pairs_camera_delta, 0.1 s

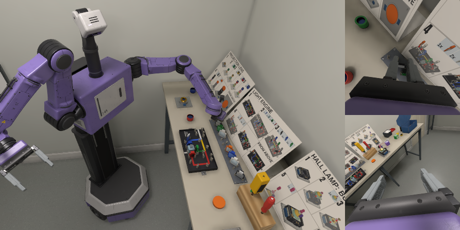R -458 203 736, 72 69 4, -56 63 -54, 94. L 292 17 1330, 37 27 89, 76 47 -46, 26. Base. Camera 1000, 5 -73 -69

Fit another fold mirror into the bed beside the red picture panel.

R: position x=+0 y=+0 z=+0 | L: position x=+1 y=+1 z=+2 | base forward=+0 left=+0 turn_left=+0.0
